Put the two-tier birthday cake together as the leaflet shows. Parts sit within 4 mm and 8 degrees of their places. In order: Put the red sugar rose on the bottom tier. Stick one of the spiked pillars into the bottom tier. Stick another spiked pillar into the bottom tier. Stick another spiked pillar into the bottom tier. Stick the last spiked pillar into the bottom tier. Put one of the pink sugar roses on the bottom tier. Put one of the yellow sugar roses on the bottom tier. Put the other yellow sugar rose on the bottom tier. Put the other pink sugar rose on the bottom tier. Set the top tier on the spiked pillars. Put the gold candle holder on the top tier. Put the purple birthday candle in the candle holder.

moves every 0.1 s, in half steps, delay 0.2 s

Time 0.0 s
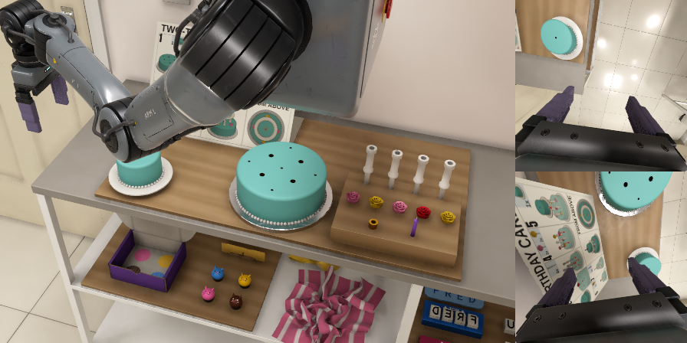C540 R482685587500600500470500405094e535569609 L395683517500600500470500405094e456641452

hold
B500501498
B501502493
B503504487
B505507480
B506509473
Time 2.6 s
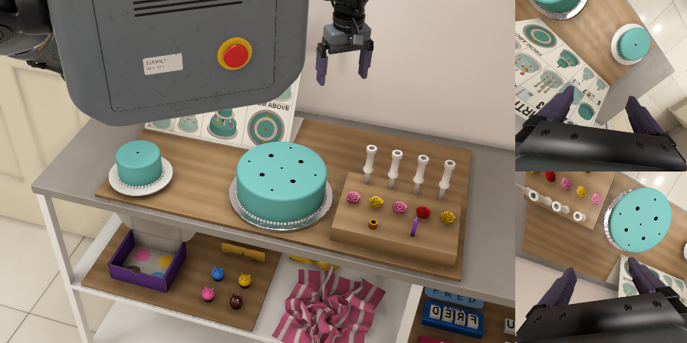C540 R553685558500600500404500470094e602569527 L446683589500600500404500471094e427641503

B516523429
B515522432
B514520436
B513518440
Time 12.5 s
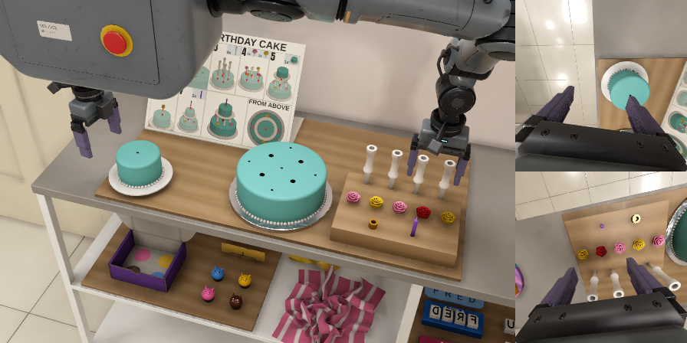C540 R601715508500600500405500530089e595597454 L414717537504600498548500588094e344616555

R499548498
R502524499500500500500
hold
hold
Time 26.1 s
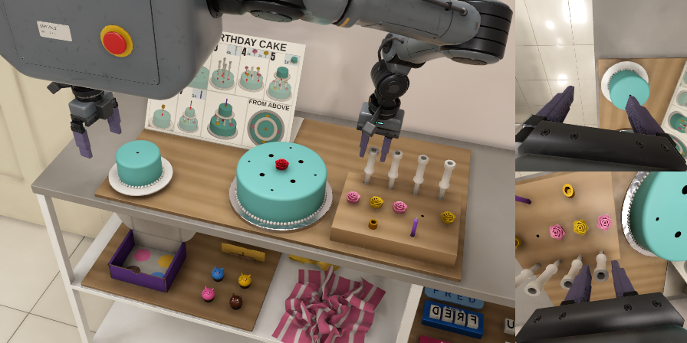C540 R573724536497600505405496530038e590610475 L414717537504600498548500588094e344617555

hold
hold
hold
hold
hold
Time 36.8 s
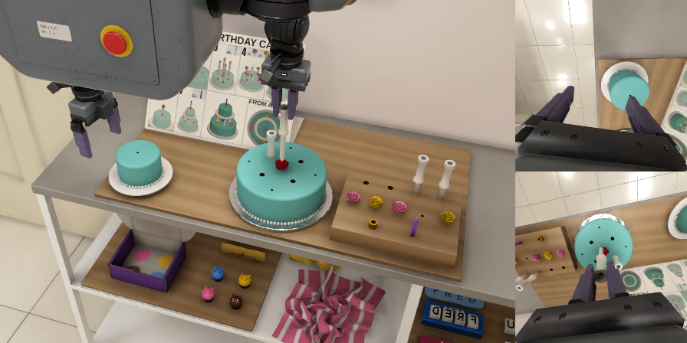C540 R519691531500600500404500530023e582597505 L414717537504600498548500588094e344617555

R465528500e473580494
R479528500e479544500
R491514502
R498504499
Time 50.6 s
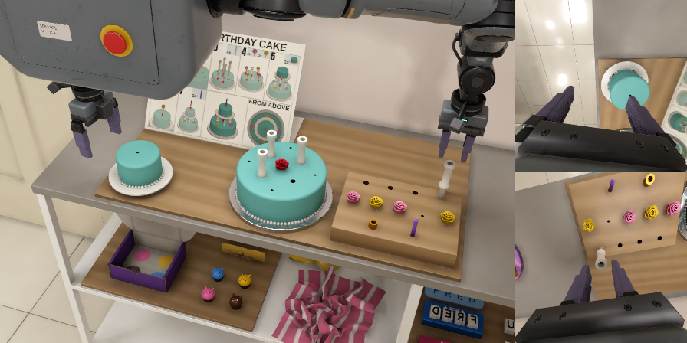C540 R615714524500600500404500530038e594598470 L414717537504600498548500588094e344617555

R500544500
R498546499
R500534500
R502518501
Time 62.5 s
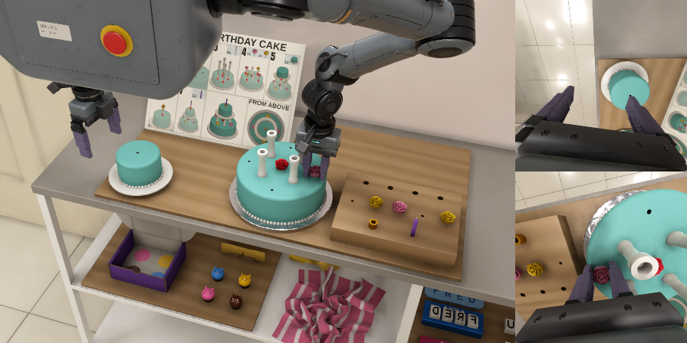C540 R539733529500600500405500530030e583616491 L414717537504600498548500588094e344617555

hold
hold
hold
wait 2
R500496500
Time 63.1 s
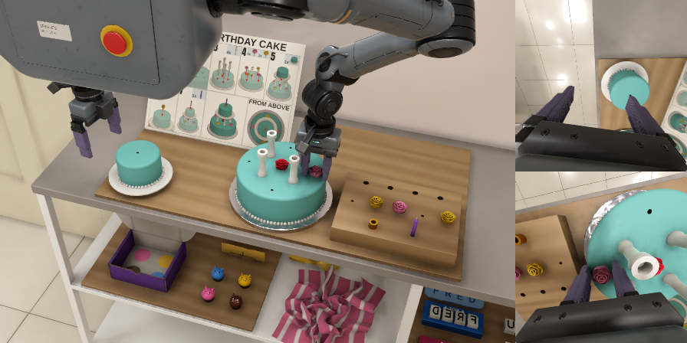C540 R539733529500600500405500530039e583616491 L414717537504600498548500588094e344617555

R500480500
R502462499
R516460494e518470487
R536468485
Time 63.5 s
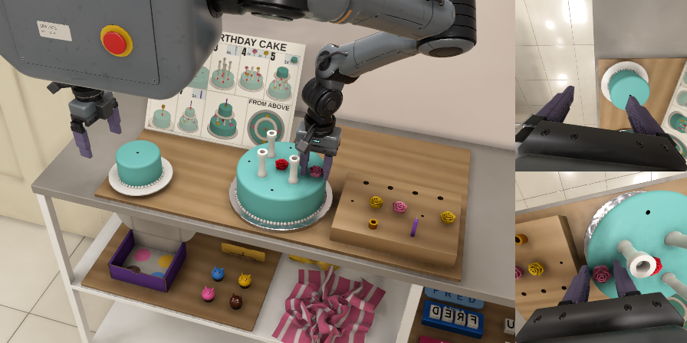C540 R539732529500600500404500530043e583615491 L414717537504600498548500588094e344617555

R561480476
R581492465
R593504460
R593514460
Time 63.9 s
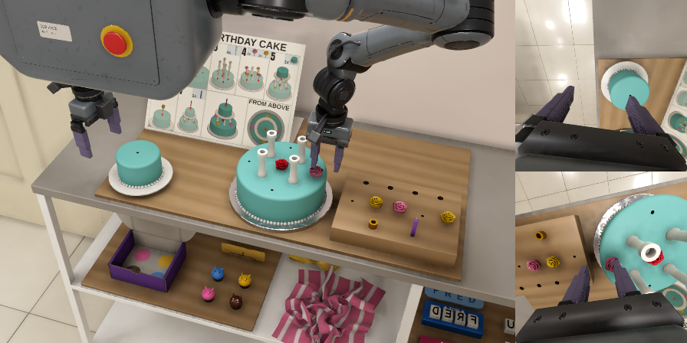C540 R547724526500600500404500530043e588609484 L414717537504600498548500588094e344617555

R588526463e511482462
R578534467e505492474
R552536480
R524534490
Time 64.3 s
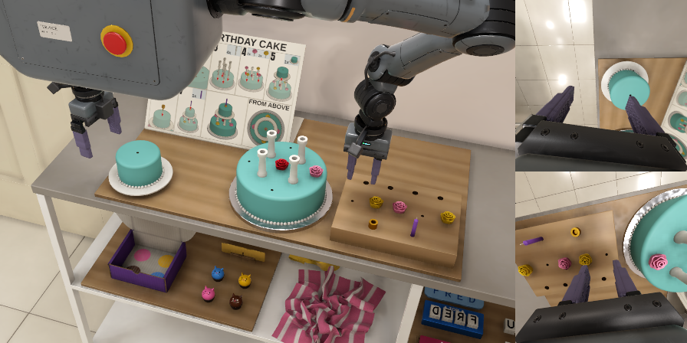C540 R567727518500600500405500530043e593604472 L414717537504600498548500588094e344617555

R507522498
hold
hold
hold
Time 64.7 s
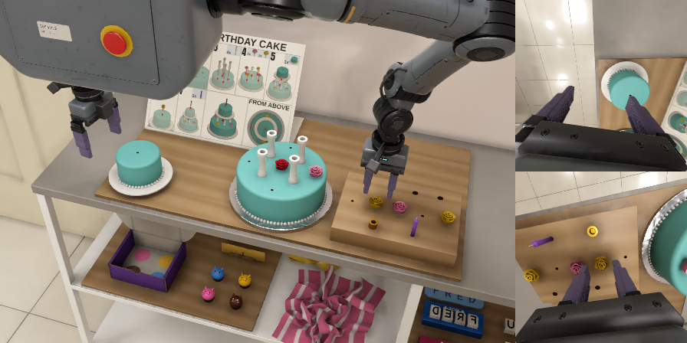C540 R575734515500600500404500530043e592606471 L414717537504600498548500588094e344617555

hold
hold
R500514500
R499528502
R498538501
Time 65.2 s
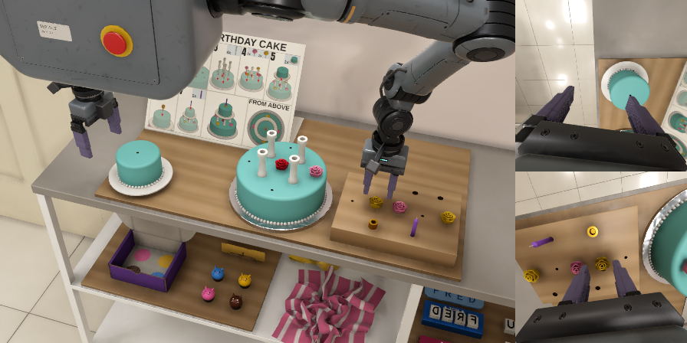C540 R575734515500600500405500530043e592606471 L414717537504600498548500588094e344617555

R500542500
R500534500
R500522500
R502512501
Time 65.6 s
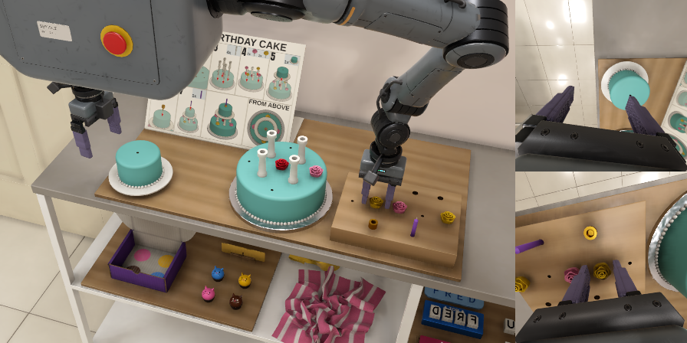C540 R574743515500600500405500530043e590611475 L414717537504600498548500588094e344617555

hold
hold
R500498500500500500484
hold
hold
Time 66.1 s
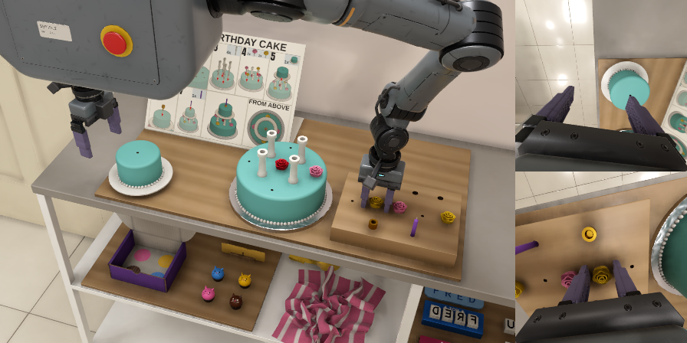C540 R574745515500600500404500530043e589613476 L414717537504600498548500588094e344617555

hold
R500496500
R500478500
R500456500
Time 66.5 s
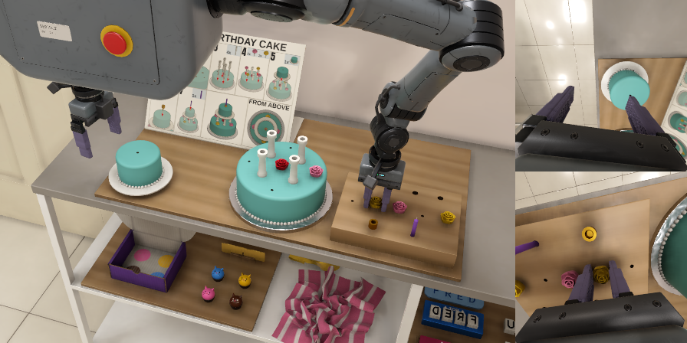C540 R574745515500600500404500530030e589613476 L414717537504600498548500588094e344617555

R496440501
R485432502e514462479
R458430500e513462485
R434432499
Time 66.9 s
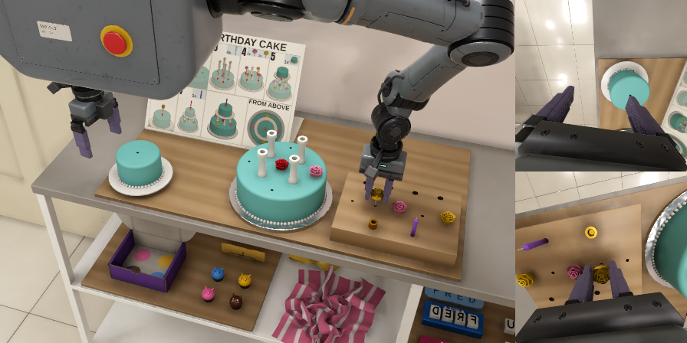C540 R574736515500600500405500530030e592608472 L414717537504600498548500588094e344617555

R418438501
R410444503
R406454502
R401462502
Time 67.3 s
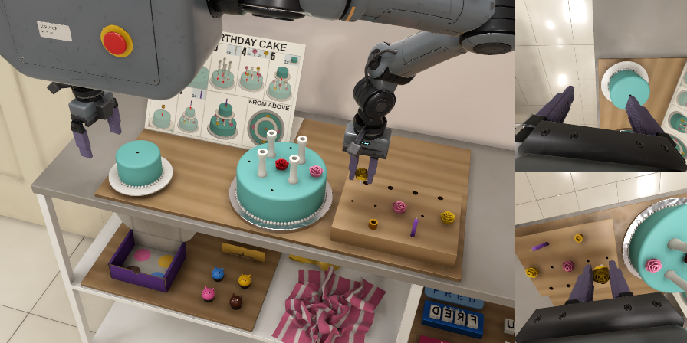C540 R561721515500600500404500530030e593602470 L414717537504600498548500588094e344617555

R399468502e485516558
R398476501e477522572
R397492503e466534580
R399508502e455544583
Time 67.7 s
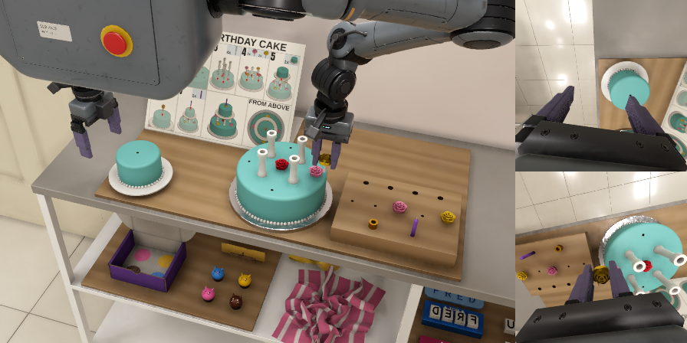C540 R539712515500600500404500530030e591604478 L414717537504600498548500588094e344617555

R416532501
R437550500
R463556500
R485552500
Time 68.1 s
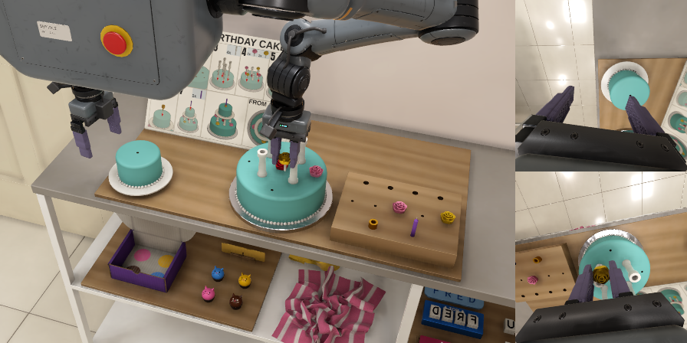C540 R518714516500600500404500530030e583613495 L414717537504600498548500588094e344617555

R498530499
R500508500
hold
hold
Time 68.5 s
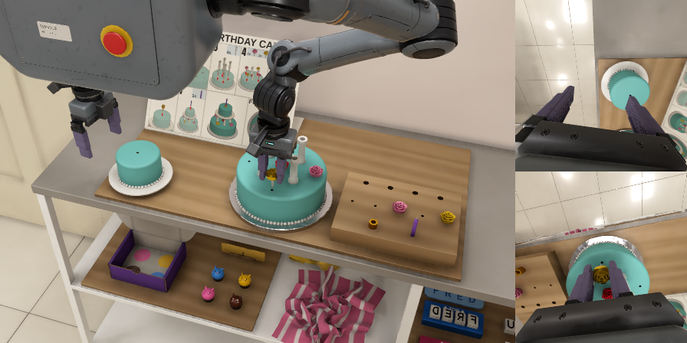C540 R513724515500600500404500530030e578620497 L414717537504600498548500588094e344617555

R500510500
R500522500
R500530500
R499534502e491512504
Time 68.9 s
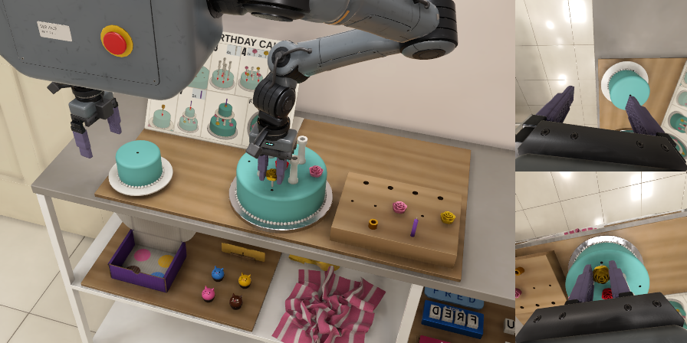C540 R513725516500600500405500530030e577621497 L414717537504600498548500588094e344617555

R500530500e490510505
R500522500
R502512501
hold
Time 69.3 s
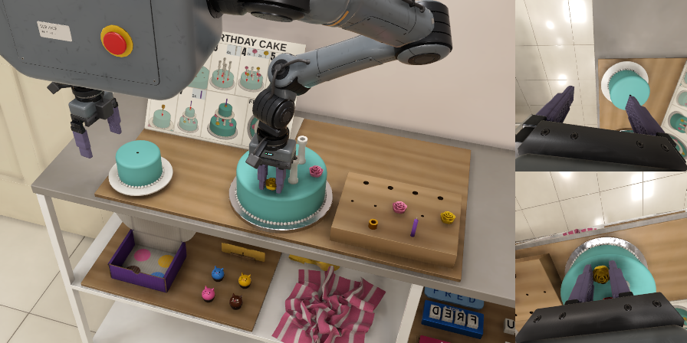C540 R513732516500600500405500530030e576623498 L414717537504600498548500588094e344617555

R500500500
hold
R500500500500500500513
hold
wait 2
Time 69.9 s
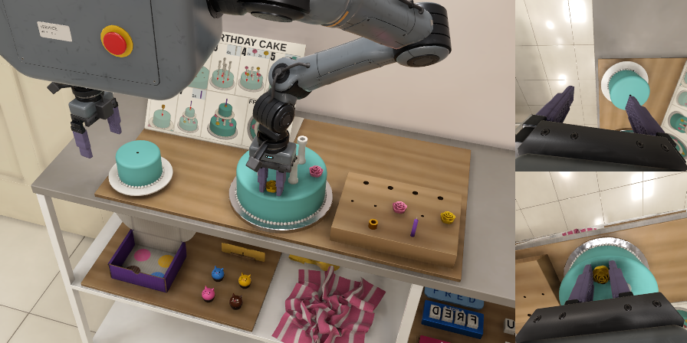C540 R513733516500600500404500530030e575624497 L414717537504600498548500588094e344617555

hold
hold
R500496500
R500478500
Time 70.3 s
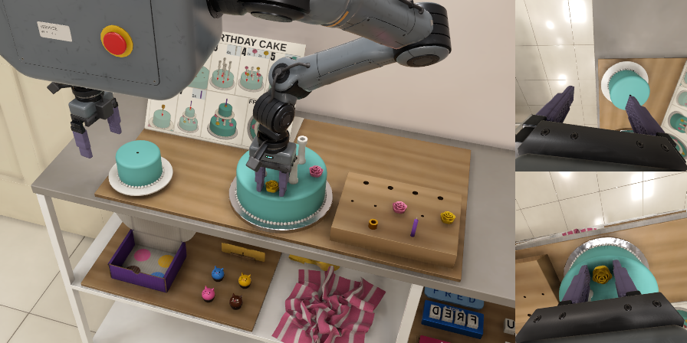C540 R513733516500600500404500530043e575624497 L414717537504600498548500588094e344617555

R502458501
R515442498
R531434494
R557440492e542446462
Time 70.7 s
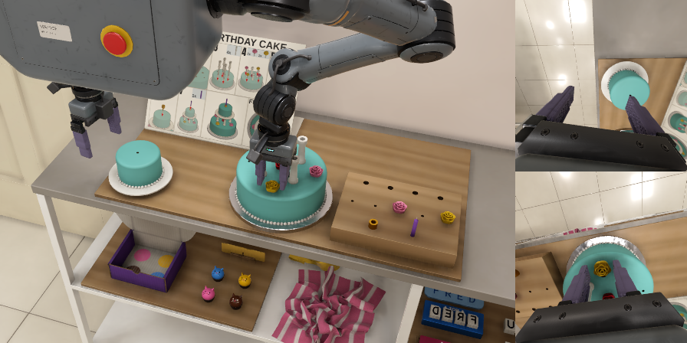C540 R514727516500600500404500530043e577622497 L414717537504600498548500588094e344617555

R578454489e548442443
R593470488e547446426
R596482484e539452418
R598492485e530458417
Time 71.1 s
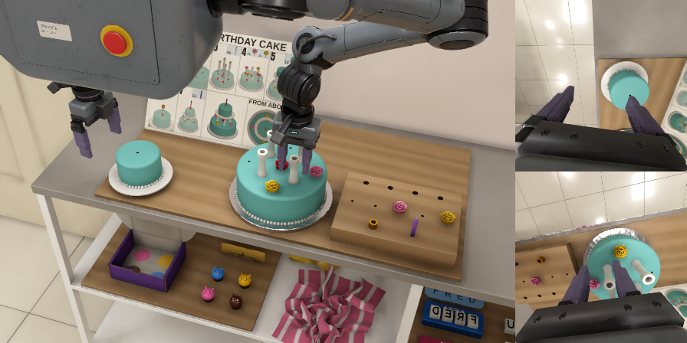C540 R528715514500600500404500530043e586611489 L414717537504600498548500588094e344617555

R600498485e521460427
R600502485e516466432
R600506485
R600512485
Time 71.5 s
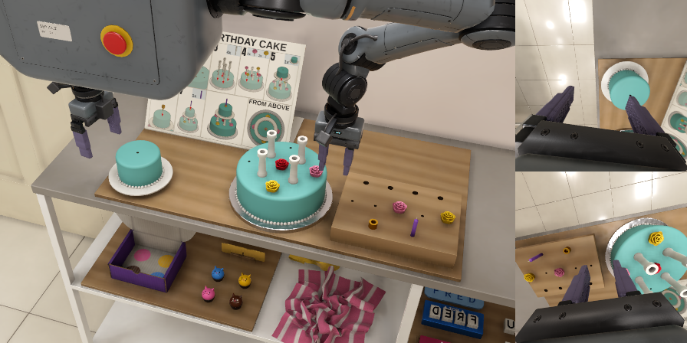C540 R550713511500600500404500530043e594601471 L414717537504600498548500588094e344617555

R600514487
R598516487
R598518485
R598522487
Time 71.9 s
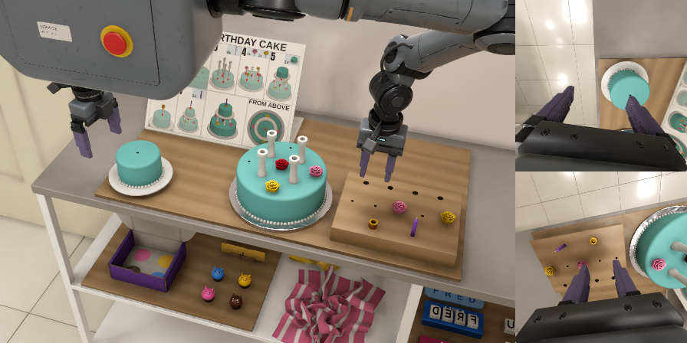C540 R572716508500600500404500530043e595596459 L414717537504600498548500588094e344617555

R598526487
R595528488
R591532487
R587540488e498514529
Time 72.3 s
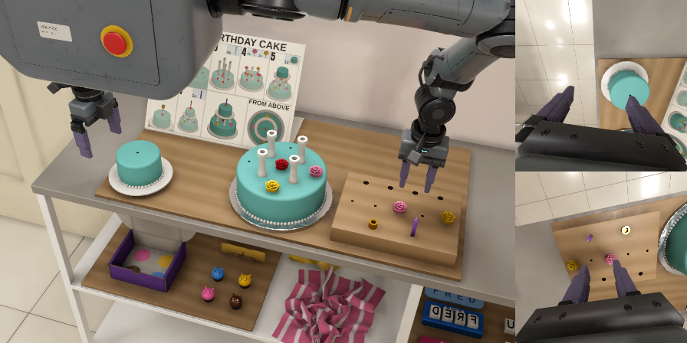C540 R594721505500600500404500530043e595595456 L414717537504600498548500588094e344617555

R576544489
R551542496
R524538495
R507522498
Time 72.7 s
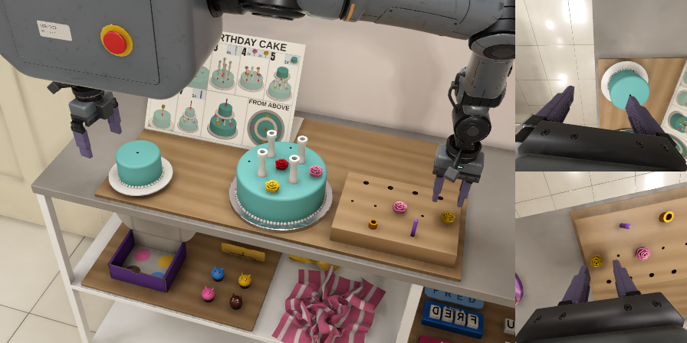C540 R612730503500600500404500530043e595599461 L414717537504600498548500588094e344616555

hold
hold
hold
R500514500
R501528502
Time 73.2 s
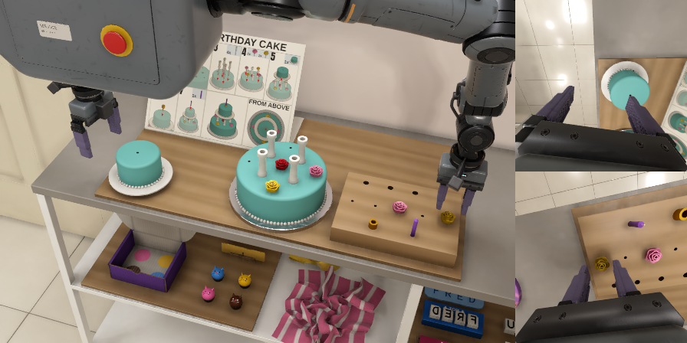C540 R614734503500600500404500530043e594603464 L414717537504600498548500588094e344616555

R499540502
R499542502
R499536498
R500524500
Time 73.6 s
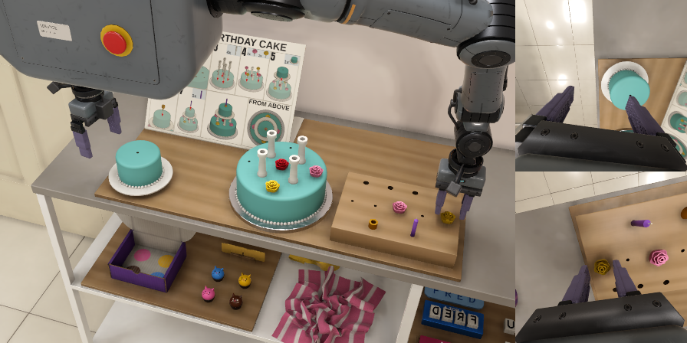C540 R614739503500600500404500530043e592607468 L414717537504600498548500588094e344616555

hold
R500502500
R500500500501500498484
R500500500
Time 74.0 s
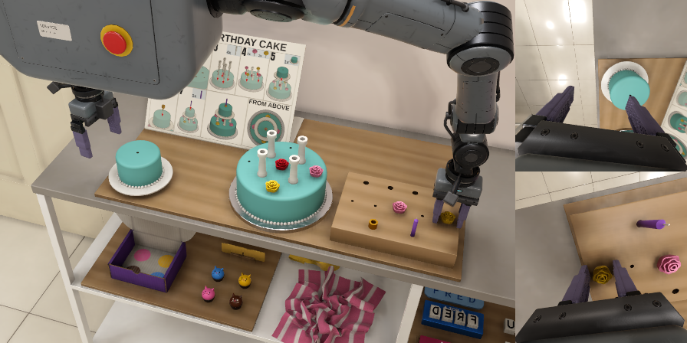C540 R614745503500600500404500530043e591611470 L414717537504600498548500588094e344616555

hold
hold
hold
hold
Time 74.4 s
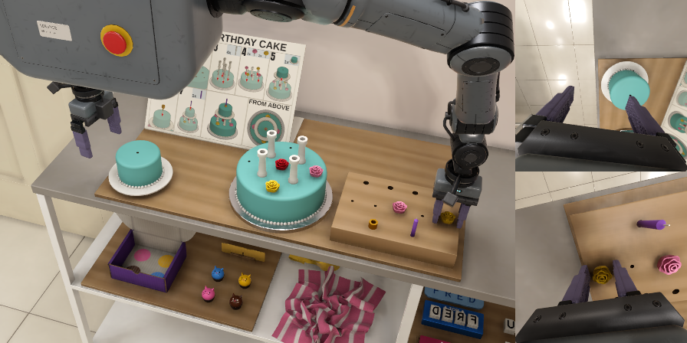C540 R614745503501600500404500530043e591611470 L414717537504600498548500588094e344616555

R500496500
R500476500
R500452500
R498426501
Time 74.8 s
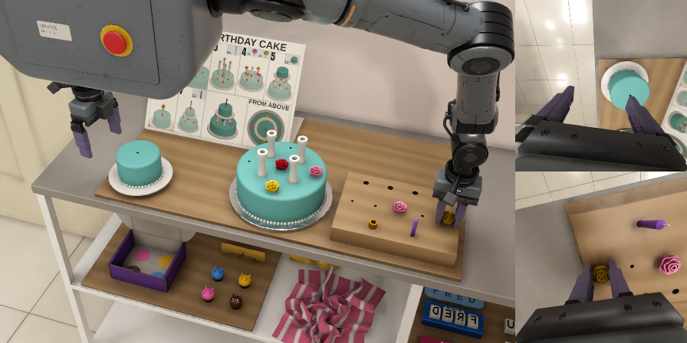C540 R614745503501600500404500530030e591611470 L414717537504600498548500588094e344616555

R490410505
R475404514
R459408526
R442418535
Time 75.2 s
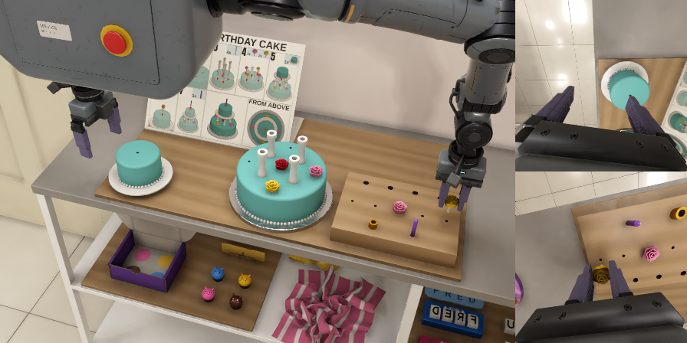C540 R613730504501600501404501530030e594600461 L414717537504600498548500588094e344616555

R432428541
R424438545
R419448549e503492520
R414458552e503496534
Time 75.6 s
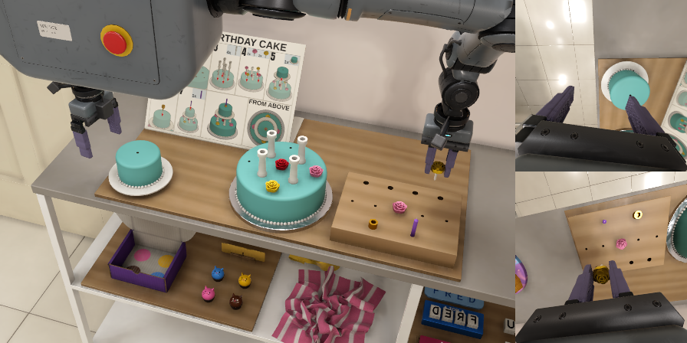C540 R603713509501600501404501530030e595593454 L414717537504600498548500588094e344616555

R413464554e501502548
R411472555e499502560
R411478555e496510565
R408486557e491516574
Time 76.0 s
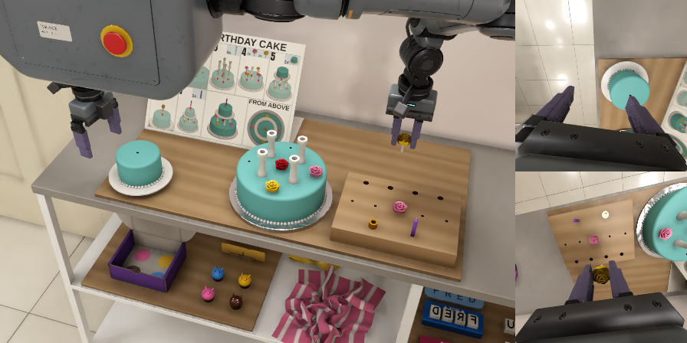C540 R582701522501600500404501530030e596592461 L414717537504600498548500588094e344617555

R407494554e487514582
R407500556
R408506557
R409518555
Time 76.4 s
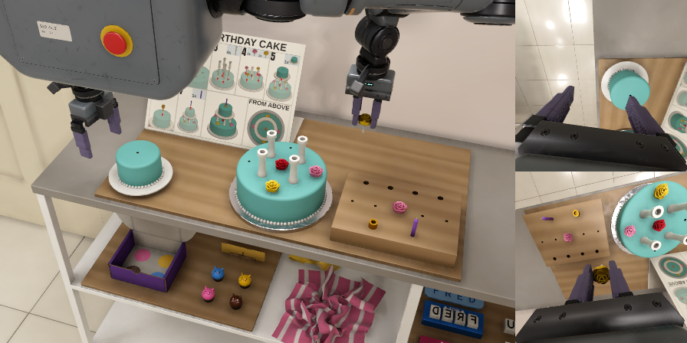C540 R564697532501600500404501530030e594594477 L414717537504600498548500588094e344617555

R411528555
R416542551
R424554547e447536576
R437572538
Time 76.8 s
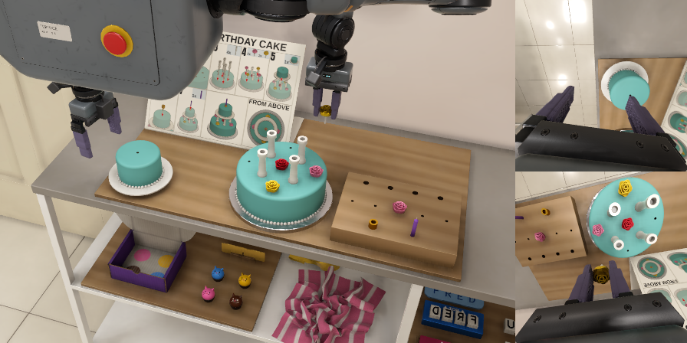C540 R541701546501600500404501530030e586600497 L414717537504600498548500588094e344617555

R452582530
R472576517
R490558507
R500532500
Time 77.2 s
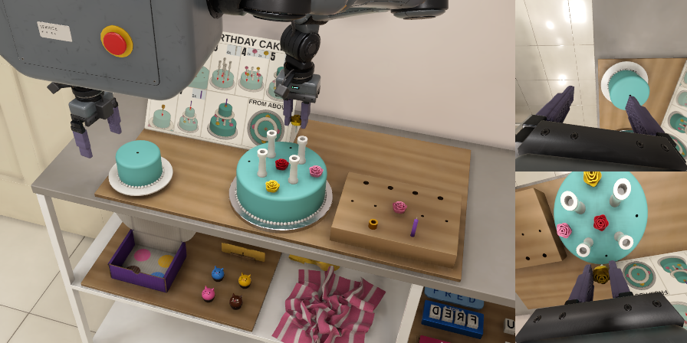C540 R527716554501600500405501530030e573610511 L414717537504600498548500588094e344617555

hold
hold
hold
R499510502
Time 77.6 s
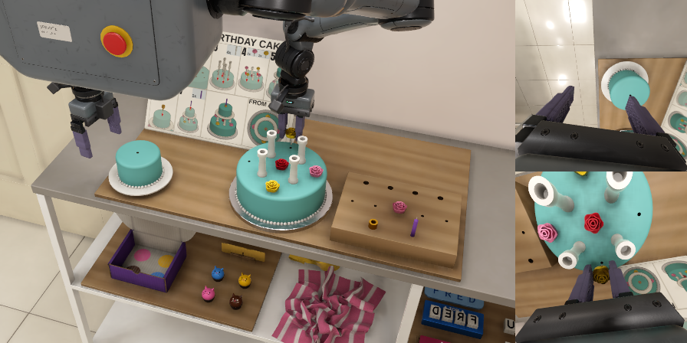C540 R525724555501600500404501530030e570615512 L414717537504600498548500588094e344617555

R499522502
R500530500
R500532500e488510505
R500528500
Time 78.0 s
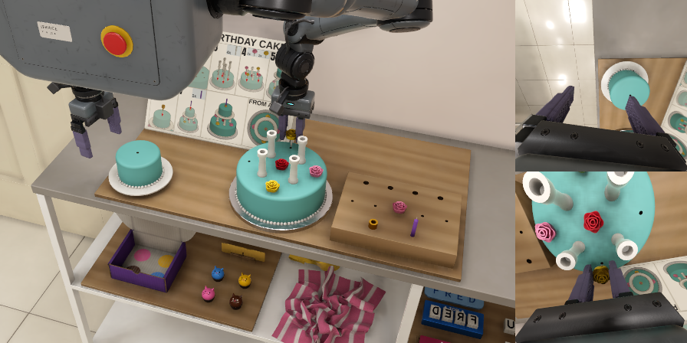C540 R526727555501600500405501530030e569616512 L414717537504600498548500588094e344617555

R500522500
R500514500
R500504500
hold
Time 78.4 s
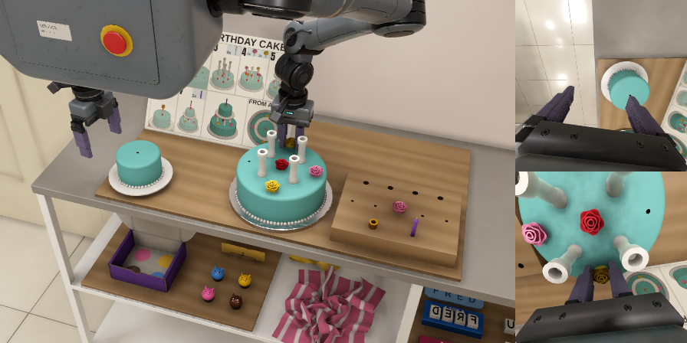C540 R526733555501600500404501530030e567619513 L414717537504600498548500588094e344617555

hold
R500500500500502500513
hold
R500500500500500500500
hold
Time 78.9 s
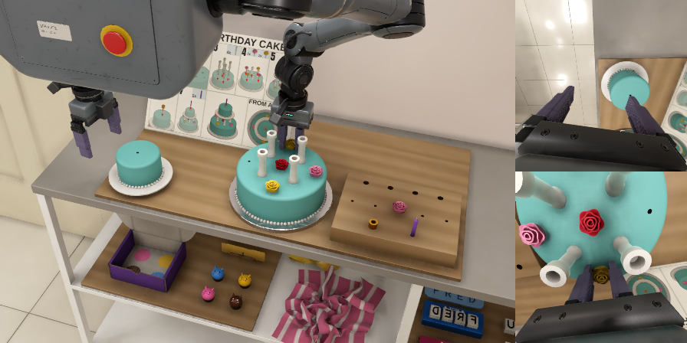C540 R525733555501600500405500530030e567619513 L414717537504600498548500588094e344617555

R500496500
R500476500
R500452500500496500500
R504432499500488500500
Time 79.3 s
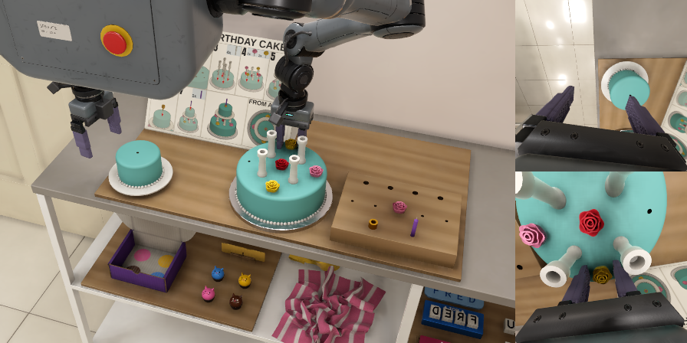C540 R525733555501600500405500530043e567619513 L414717537504600498548500588094e344617555

R509418496500480500500e531450494
R518414489500474500500e537442488
R527416479498470499500
R542430469498470499500
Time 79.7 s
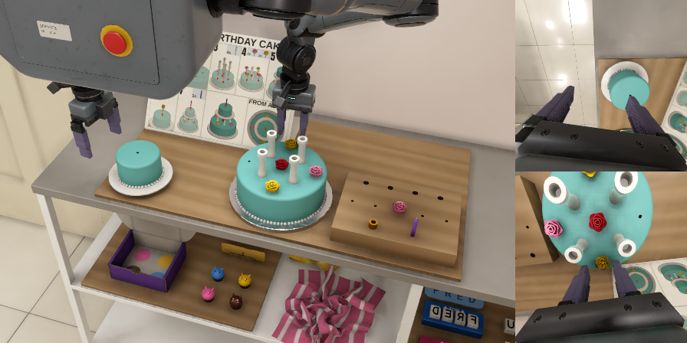C540 R526719555501600501402500522043e572611511 L414717537504600498548500588094e344616555

R555448462499468502500
R566470453498466501500
R571488448498466499500
R573506448500466500500
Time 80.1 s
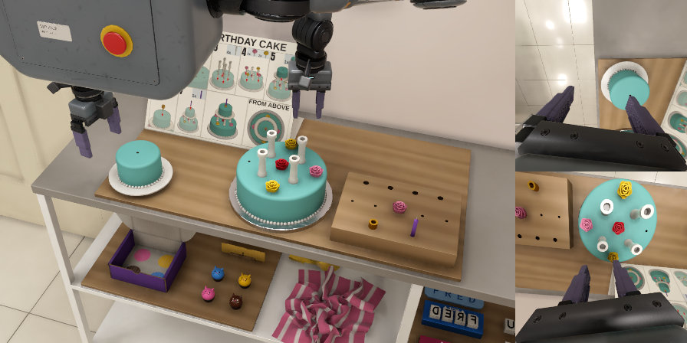C540 R534704550500600501400500501043e583600503 L414717537504600498548500588094e344617555

R573518448500466500500e528486431
R573526448500464500500e522486438
R570532452500464500500
R568538451500464500500
